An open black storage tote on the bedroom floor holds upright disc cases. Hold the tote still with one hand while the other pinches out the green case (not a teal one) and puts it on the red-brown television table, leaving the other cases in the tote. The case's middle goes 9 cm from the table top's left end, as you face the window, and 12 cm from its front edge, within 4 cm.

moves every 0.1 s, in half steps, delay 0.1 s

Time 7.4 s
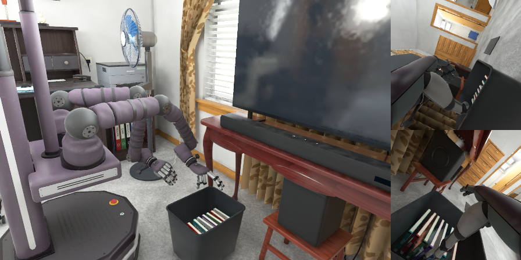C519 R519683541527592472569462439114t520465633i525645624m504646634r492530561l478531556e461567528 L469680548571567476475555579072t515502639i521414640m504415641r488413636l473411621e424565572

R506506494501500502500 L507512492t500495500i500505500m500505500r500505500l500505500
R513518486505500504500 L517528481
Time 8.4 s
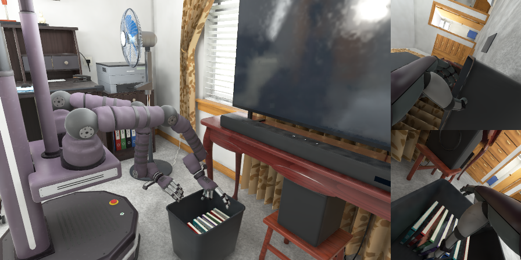C519 R527702534514598484574479436114t520465633i525645624m504646634r492530561l478531556e469577519 L480700538570567476475555579048t515492640i521428640m504429641r488428636l473426621e425584566

R511556491511500508500 L503526496t500496500i500504500m500505500r500505500l500505500
R508548493508500507500 L499514498t500496500i500504500m500505500r500505500l500505500
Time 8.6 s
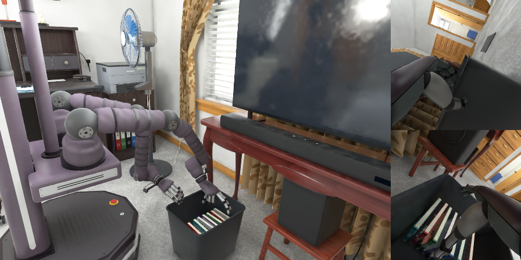C519 R528707534511599488574484435114t520465633i525645624m504646634r492530561l478531556e471581516 L480704537570567476475556579043t515489640i521430640m504432641r488431636l473429621e424588566

R503540496 Lt500496500i500504500m500505500r500505500l500505500
R503530496504500503500 Lt500495500i500504500m500505500r500505500l500505500
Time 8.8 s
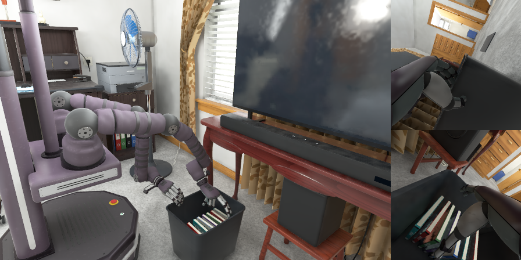C519 R529711533509599490574487435114t520465633i525645624m504646634r492530561l478531556e471585515 L480705537571567476475555579037t515487640i521433640m504436641r488434636l473432621e424590566

R499518498 Lt500495500i500504500m500505500r500505500l500505500
R500508500 Lt500495500i500504500m500505500r500505500l500505500
